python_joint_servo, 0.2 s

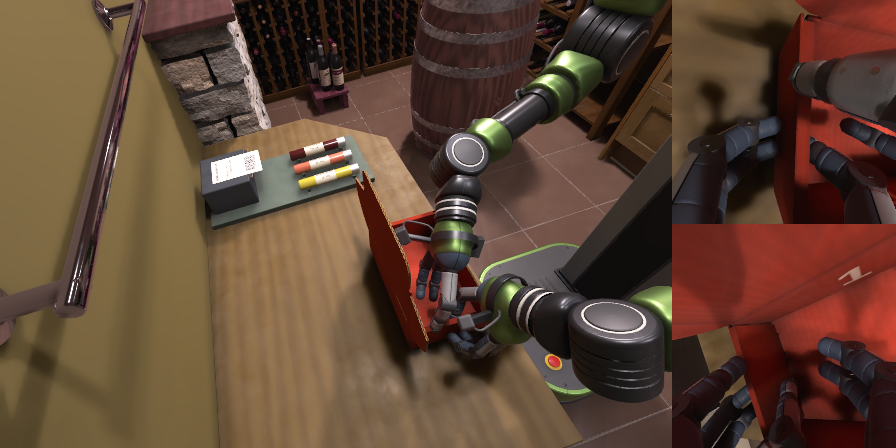R joints -19 10 76 67 -44 92, 594 71 876, 37 40 -84, -26 -82 -50, 63, tips 0 -42 145, 12 38 146, -12 38 147. L joints 1 6 83 55 -78 72, 564 111 849, 34 -22 -91, -8 -97 21, 8, tips 0 14 145, 12 -11 146, -12 -11 146. Torso joints 710. Base. Camera 750 266 1410, -8 -61 -78, -95 28 -12
right.servo_j([-0.335, 0.169, 1.332, 1.172, -0.771, 1.607])
right.gripper.move(0.063)
right.move_thumb(0.000, -0.042, 0.145)
right.move_index(0.012, 0.038, 0.146)
right.move_middle(-0.012, 0.038, 0.147)
left.servo_j([0.022, 0.096, 1.454, 0.960, -1.368, 1.252])
left.gripper.move(0.008)
left.move_thumb(0.000, 0.014, 0.145)
left.move_index(0.012, -0.011, 0.146)
left.move_middle(-0.012, -0.011, 0.146)
torso.move(0.710)
base.move(0.000, 0.000, 0.000)

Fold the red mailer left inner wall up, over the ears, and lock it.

right.servo_j([-0.345, 0.185, 1.290, 1.123, -0.762, 1.634])
right.gripper.move(0.047)
right.move_thumb(0.000, -0.024, 0.145)
left.servo_j([0.023, 0.097, 1.468, 0.959, -1.380, 1.266])
left.gripper.move(0.013)
left.move_thumb(0.000, 0.017, 0.145)
left.move_index(0.012, -0.014, 0.146)
left.move_middle(-0.012, -0.014, 0.146)
torso.move(0.709)
